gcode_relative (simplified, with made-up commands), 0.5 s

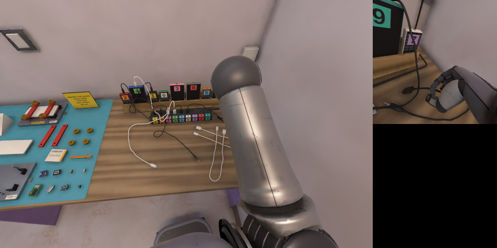R 541 -380 905, 33 7 -94, 19 -98 0, 0, tips 15 31 90, 16 43 92, 6 37 54, -8 36 49. Base. Head -15 53. Camera 123 -20 1483, 58 -15 -80, -26 -97 0

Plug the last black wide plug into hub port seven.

G91 G1 X11.0 Y1.5 Z43.3 A0.1 B0.0 C2.3 S0.4
